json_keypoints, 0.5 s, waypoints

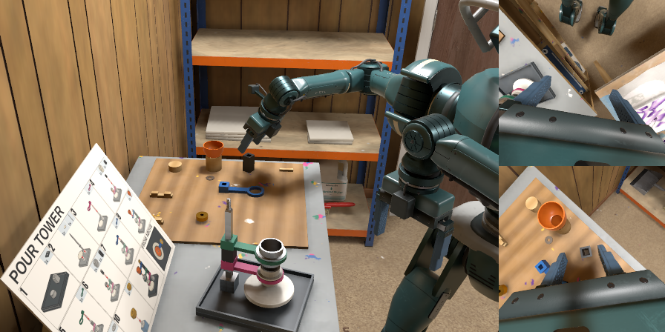R 222 -621 98, 14 -47 -87, -96 -28 0, 58. L 352 6 198, 0 0 -100, 0 100 0, 110. Base. Camera 1010 422 754, -53 -70 -49, -80 60 1
{"right": {"points": [204.7, -564.2, 202.8, 259.2, -610.0, 98.5, 184.1, -632.1, 98.3]}, "left": {"points": [352.2, 6.3, 317.9, 352.2, 71.2, 197.9, 352.2, -58.8, 197.9]}, "base": [0.0, 0.0, 0.000]}

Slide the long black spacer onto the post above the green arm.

{"right": {"points": [201.3, -571.1, 192.4, 255.8, -617.0, 88.3, 180.7, -639.3, 88.2]}, "left": {"points": [352.2, 6.4, 317.6, 352.2, 71.4, 197.6, 352.2, -58.6, 197.6]}, "base": [0.0, -0.4, 0.000]}
